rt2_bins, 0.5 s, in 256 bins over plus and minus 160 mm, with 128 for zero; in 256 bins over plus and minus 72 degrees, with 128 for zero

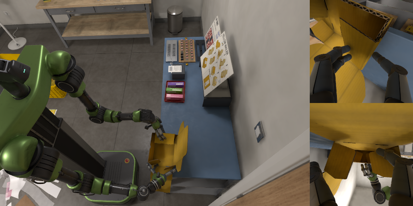R 541 -60 838, 16 88 -45, -98 10 -16, 126, tips 0 -104 127, 12 42 146, -12 103 128. L 543 135 876, 45 -45 -77, 1 86 -50, 50, tips 0 35 145, 12 -34 147, -12 -31 147. Base. Camera 620 -424 2155, -10 54 -83, 100 4 -9

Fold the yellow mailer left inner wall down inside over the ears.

0 128 133 127 128 128 128 0 128 128 128 128 128 129 128 128 128 128 128 128 128 128 128 157 128 128 128 128 128 128 128 128 128 128 128 128
